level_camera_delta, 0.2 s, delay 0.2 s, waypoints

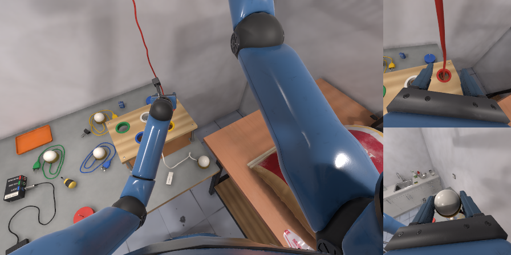R -125 36 541, -95 30 -11, -12 0 99, 61. L -115 602 590, -6 53 85, 100 -1 8, 66. Base. Head -8 55. Camera 1733, 0 82 57, 100 0 0

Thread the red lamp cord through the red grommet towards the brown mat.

R510499473498476507490 L500500499500499500500 B500500500 E499496
